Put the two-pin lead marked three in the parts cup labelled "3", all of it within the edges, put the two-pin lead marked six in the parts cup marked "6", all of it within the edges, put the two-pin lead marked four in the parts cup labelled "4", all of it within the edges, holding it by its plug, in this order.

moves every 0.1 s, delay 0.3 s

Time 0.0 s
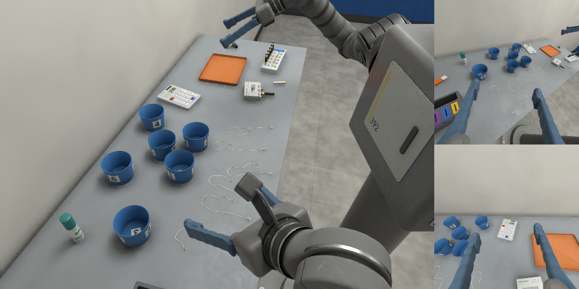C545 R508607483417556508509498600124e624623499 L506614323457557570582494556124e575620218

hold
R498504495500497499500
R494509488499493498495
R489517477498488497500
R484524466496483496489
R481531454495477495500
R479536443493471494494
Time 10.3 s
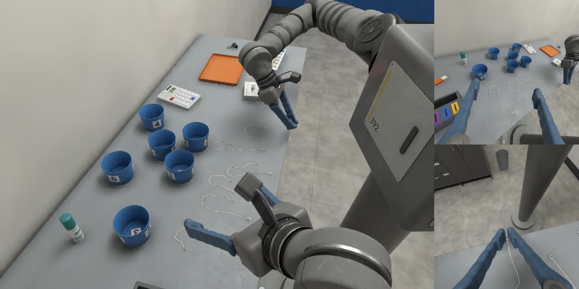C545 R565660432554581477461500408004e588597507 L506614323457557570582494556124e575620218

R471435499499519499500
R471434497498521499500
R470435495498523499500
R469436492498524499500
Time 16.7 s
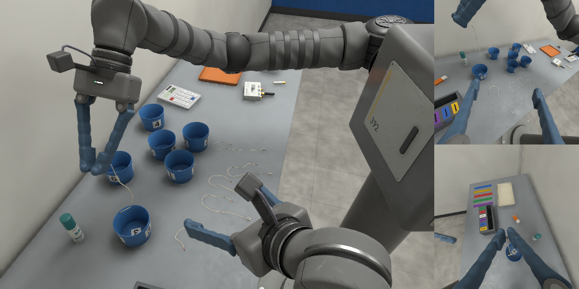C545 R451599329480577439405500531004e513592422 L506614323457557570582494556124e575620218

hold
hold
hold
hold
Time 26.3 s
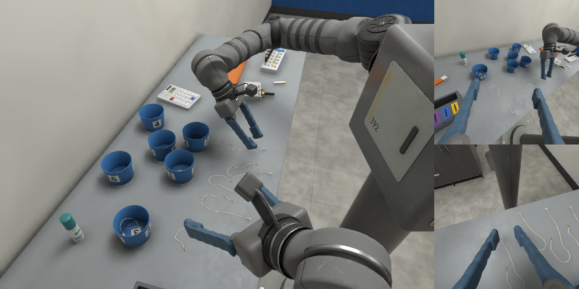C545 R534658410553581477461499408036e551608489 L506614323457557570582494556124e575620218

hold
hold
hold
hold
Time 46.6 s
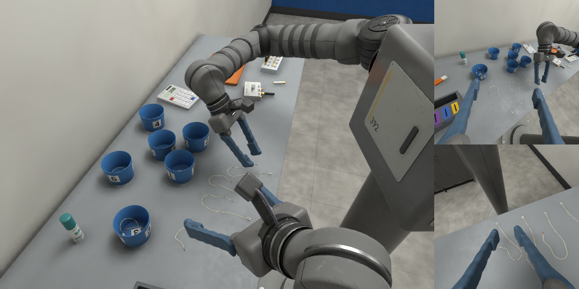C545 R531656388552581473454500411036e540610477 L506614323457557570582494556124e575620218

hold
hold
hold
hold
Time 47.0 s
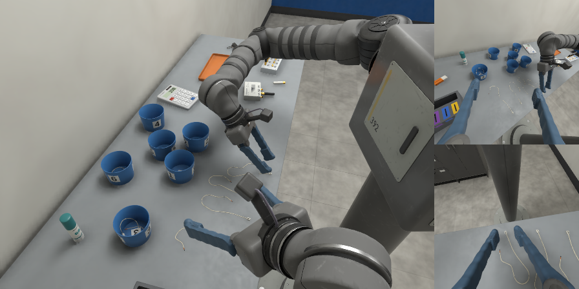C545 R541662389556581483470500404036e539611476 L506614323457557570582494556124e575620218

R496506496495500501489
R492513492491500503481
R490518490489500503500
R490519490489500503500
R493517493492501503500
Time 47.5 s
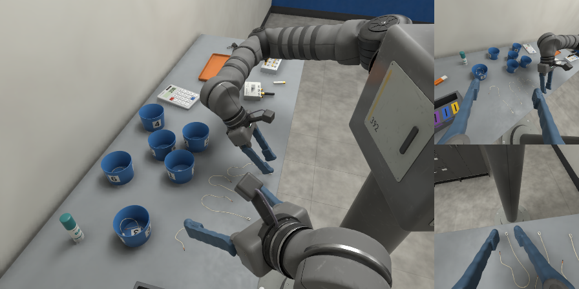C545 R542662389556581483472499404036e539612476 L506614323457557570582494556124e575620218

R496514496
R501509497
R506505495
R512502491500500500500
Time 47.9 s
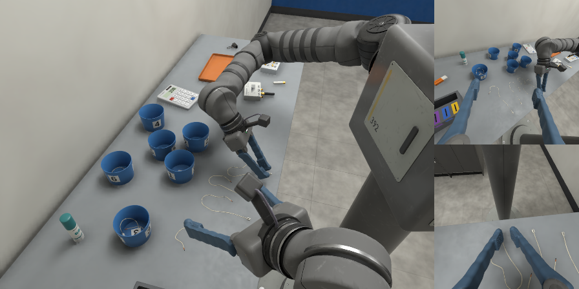C545 R539668386554580474472487405017e542616477 L506614323457557570582494556124e575620218

R519502487e503512496
R524502487499501499500
R526502489
R523502492
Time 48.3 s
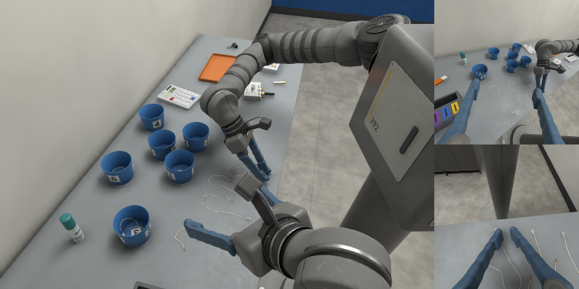C545 R539670384552581472472486405017e543617477 L506614323457557570582494556124e575620218

R520501494499501499500
R513498496
R508494499500501499500
R510491503505500498500
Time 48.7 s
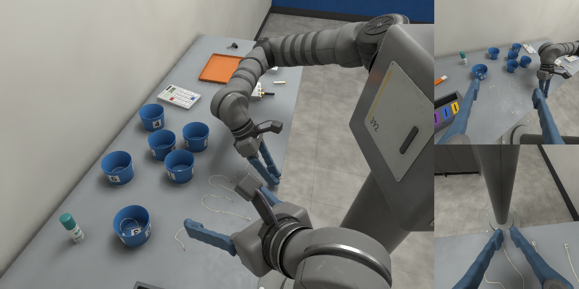C545 R546670381552580472471485405017e545621477 L506614323457557570582494556124e575620218

R516490507509500497500
R519493508511500496500
R518496508511500496500
R512498506
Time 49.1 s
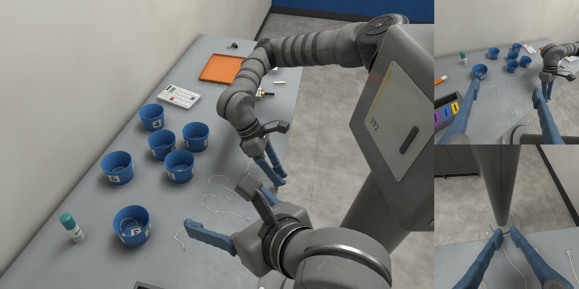C545 R550669381553580472470486406017e545621477 L506614323457557570582494556124e575620218

hold
R503499502
hold
hold
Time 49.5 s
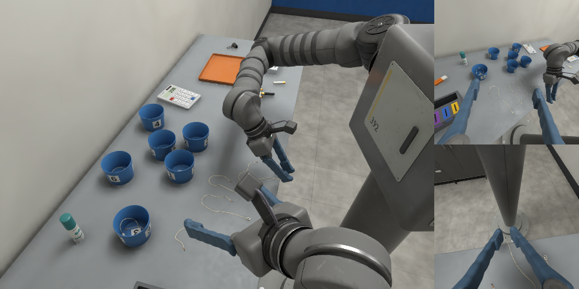C545 R555667383556581481470498405017e543619476 L506614323457557570582494556124e575620218

hold
R500501500
R500507500501500500500
R501514501
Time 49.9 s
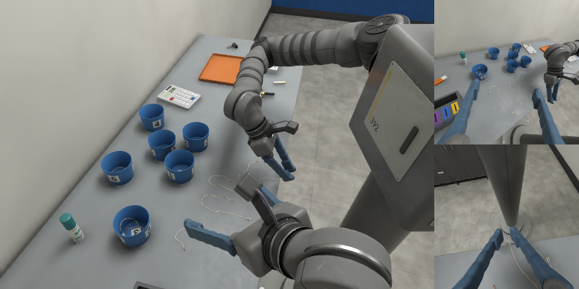C545 R556667384556581482470500405017e543619476 L506614323457557570582494556124e575620218

R501518501
R501517501
R500512501
R500507500
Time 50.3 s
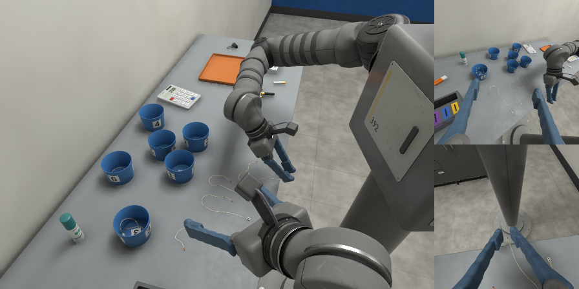C545 R556668384556581483470500405017e543620475 L506614323457557570582494556124e575620218

hold
hold
hold
R500500500500500500483
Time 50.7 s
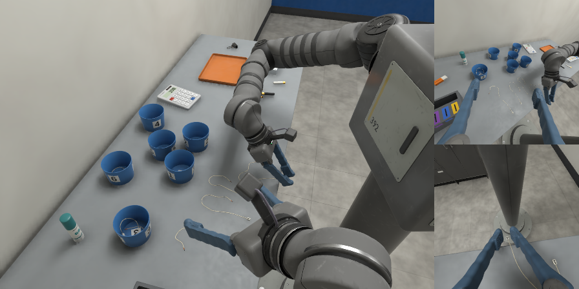C545 R557673384556581483470501405017e544621475 L506614323457557570582494556124e575620218

hold
hold
hold
hold
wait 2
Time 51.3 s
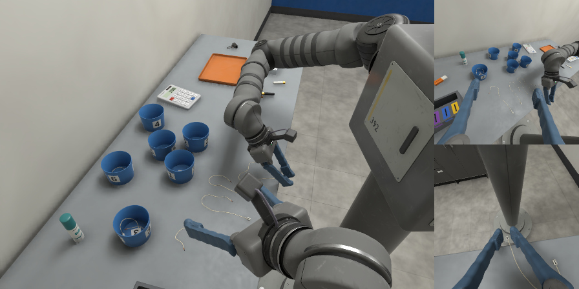C545 R557673384556581483470500405012e544621475 L506614323457557570582494556124e575620218

hold
R499500500
R498496501
R496490501
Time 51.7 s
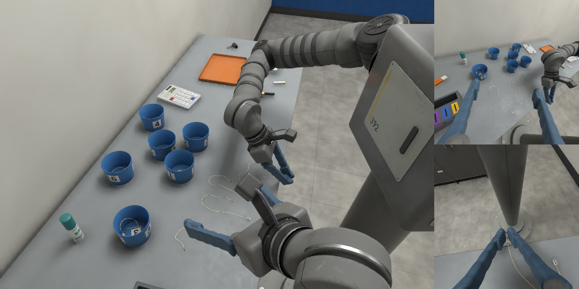C545 R557673384556581483470500405004e544621475 L506614323457557570582494556124e575620218

R492481503
R488474504500501500500
R484465506500503500500
R480458506500505499500
R476450507500508499500
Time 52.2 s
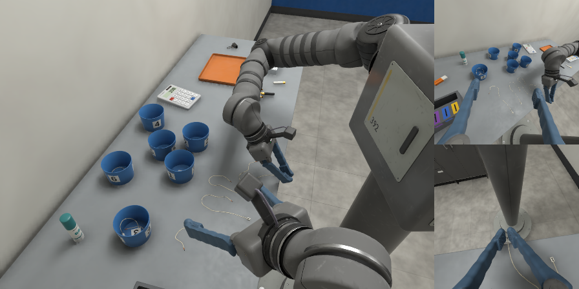C545 R555670384556581483470500405004e543620475 L506614323457557570582494556124e575620218

R473444508499511499500e500477511
R472441509499515500500e504478513
R471440510499518500500
R472441509499521499500
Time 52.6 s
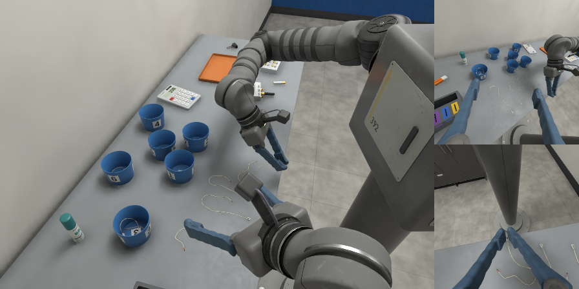C545 R549658386555581480465500406004e541613477 L506614323457557570582494556124e575620218

R472441509499523499500
R473442509499524499500
R472443509499525499500
R471445510498525499500
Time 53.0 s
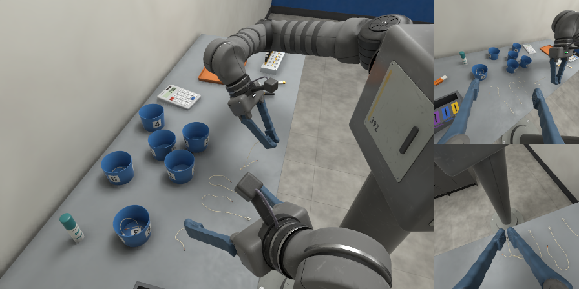C545 R540639389550581469448499414004e543606482 L506614323457557570582494556124e575620218

R468448512498525499500
R464453515498525499500
R460459518499525499500
R455466521499525500500
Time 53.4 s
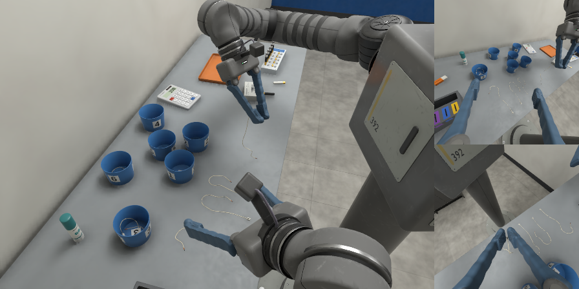C545 R531620392540580456427499432004e545599486 L506614323457557570582494556124e575620218

R450473524499525500500
R445480527499524500500
R441486530499524500500
R438491532499524500500
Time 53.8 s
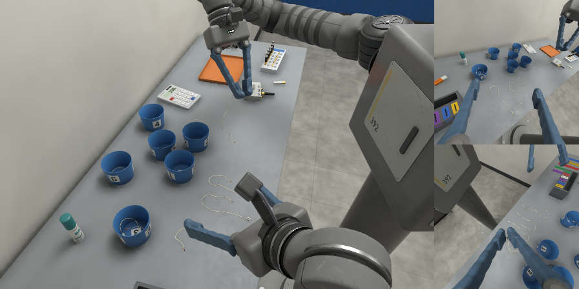C545 R518606397527579445411499455004e548594489 L506614323457557570582494556124e575620218

R436495534500524501500
R435498535500524501500
R434500536500524501500
R434500536500524500500
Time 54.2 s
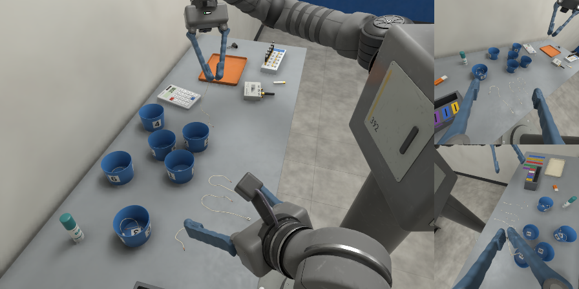C545 R500600406512578438402499480004e549591491 L506614323457557570582494556124e575620218

R433500536500524500500
R434500536499523500500
R434500535500523501500
R439500533500522501500
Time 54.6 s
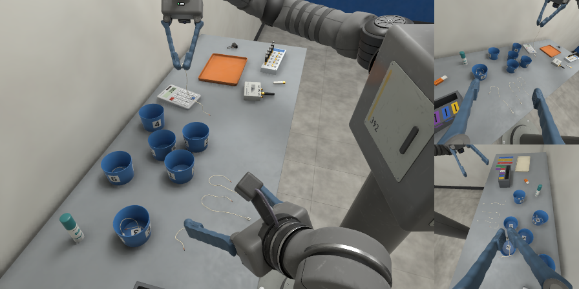C545 R478599417496577437400500506004e547589489 L506614323457557570582494556124e575620218

R444500530500520501500
R453500526500517501500e484497485
R460501522500514501500
R470501516501511501500
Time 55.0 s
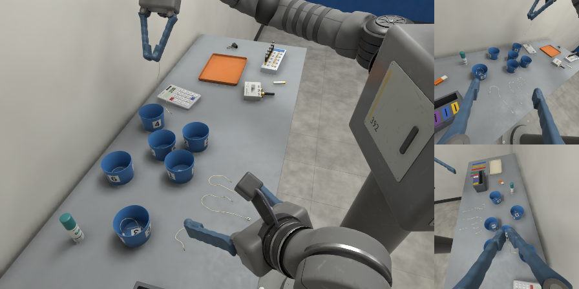C545 R457599428481577439405501531004e542587485 L506614323457557570582494556124e575620218

R478500511501508501500
R487500506
hold
R497501501500501500500
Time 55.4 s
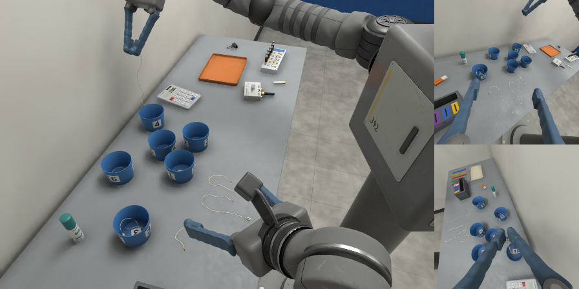C545 R443599435471576442411501546004e538585481 L506614323457557570582494556124e575620218

R499500500
hold
hold
hold
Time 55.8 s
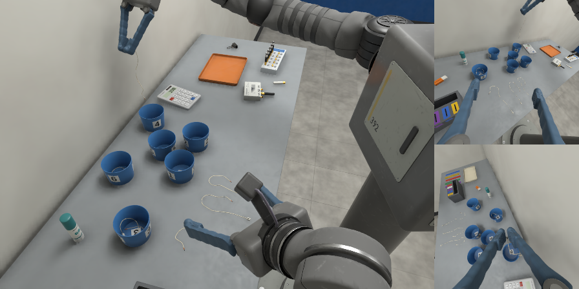C545 R440599437468577444413500550004e536585479 L506614323457557570582494556124e575620218

hold
hold
hold
hold
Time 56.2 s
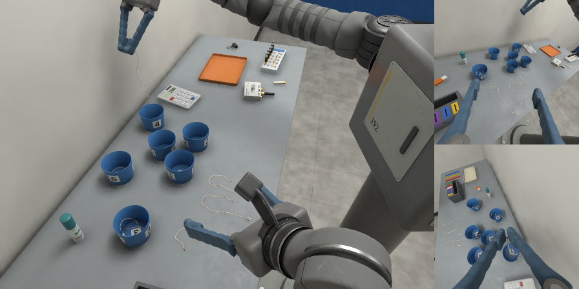C545 R440599437468577444413500550004e536585479 L506614323457557570582494556124e575620218

hold
hold
hold
hold
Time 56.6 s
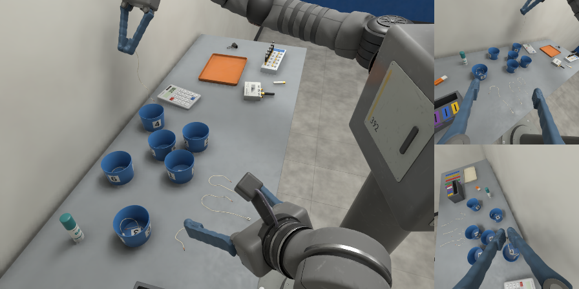C545 R440599437468577444413500550004e536585479 L506614323457557570582494556124e575620218

hold
hold
hold
hold
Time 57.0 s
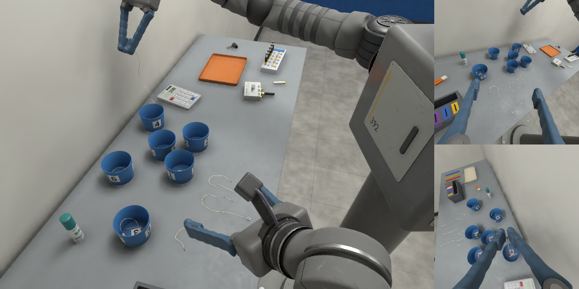C545 R440599437468577444413500550004e536585479 L506614323457557570582494556124e575620218

hold
hold
hold
hold
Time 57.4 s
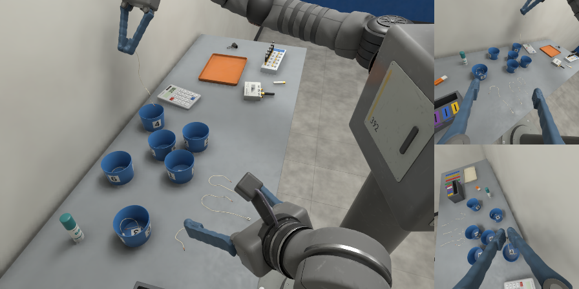C545 R440599437468577444413500550004e536585479 L506614323457557570582494556124e575620218

hold
hold
hold
hold
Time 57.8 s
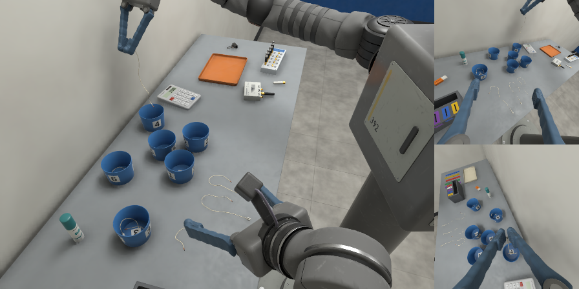C545 R440599437468577444413500550004e536585479 L506614323457557570582494556124e575620218

hold
hold
hold
hold
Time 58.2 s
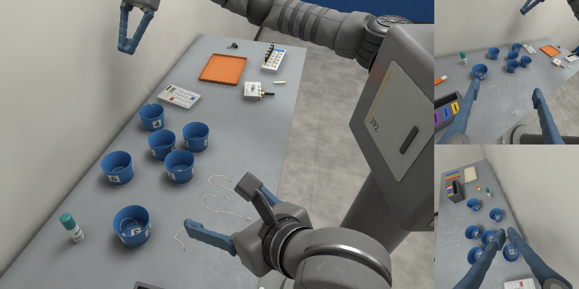C545 R440599437468577444413500550004e536585479 L506614323457557570582494556124e575620218

hold
hold
hold
hold
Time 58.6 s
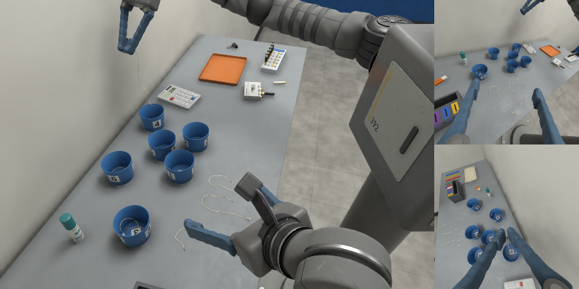C545 R440599437468577444413500550004e536585479 L506614323457557570582494556124e575620218

hold
hold
R500501500
R501503500
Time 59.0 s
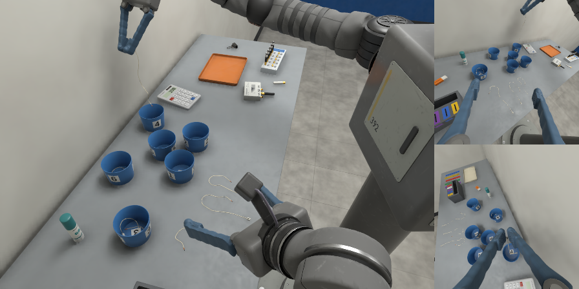C545 R440599437468577444413500550004e536585479 L506614323457557570582494556124e575620218

R501505500
R502507499
R503509499
R504511499
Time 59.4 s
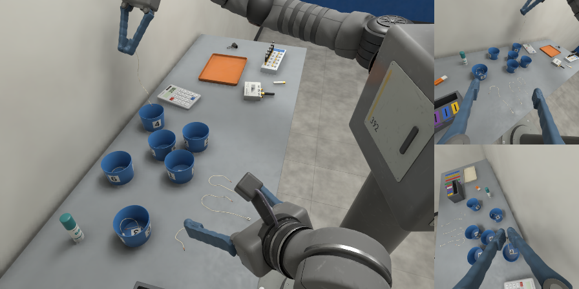C545 R440600437468577444413500550004e536585479 L506614323457557570582494556124e575620218

R505513499
R507515499
R513519498500500499500
R519522498501500499500
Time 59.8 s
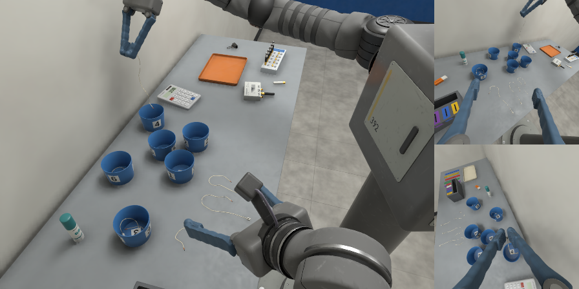C545 R441602437468577444413500550004e537587480 L506614323457557570582494556124e575620218

R517527494
R509530490502500499500
R495533479502499498500
R485534469502500498500
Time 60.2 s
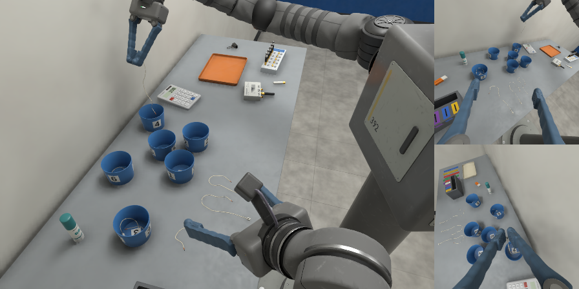C545 R445609436468577445414500550004e541591484 L506614323457557570582494556124e575620218

R485535464503500498500
R490535465
R497536472503500499500
R501539480502500499500
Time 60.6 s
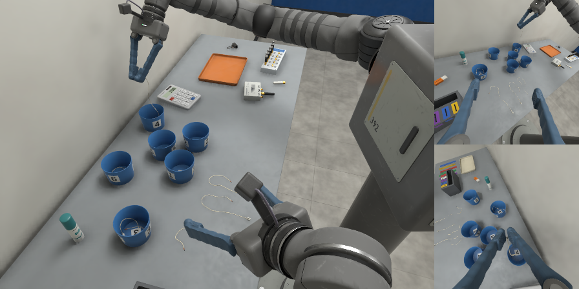C545 R444619429470579446413501550004e541596483 L506614323457557570582494556124e575620218

R508546488502500499500
R515551496502500499500
R518548504e519526509
R518541510501500499500
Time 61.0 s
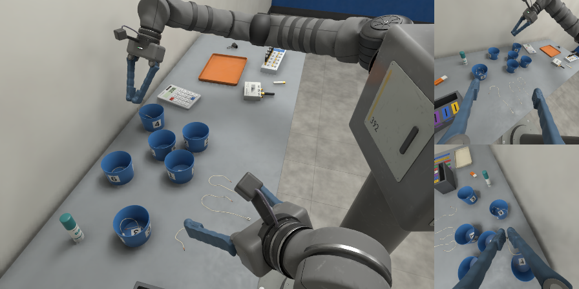C545 R443633420471581449413500550004e538603479 L506614323457557570582494556124e575620218

R515530520501500499500
R511522531
R503515539501500499500
R494512543
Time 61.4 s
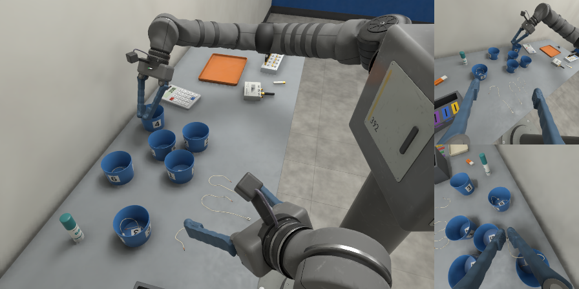C545 R448646421471582451413500550004e543609481 L506614323457557570582494556124e575620218

R487509539
R485509533
R489512523
R494516515
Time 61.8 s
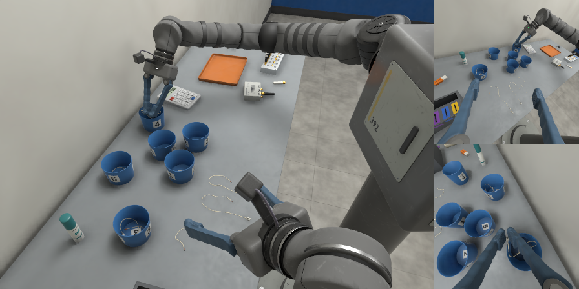C545 R449651433472583451413501550004e547610485 L506614323457557570582494556124e575620218

R499521508
R502525505
R503520502
hold
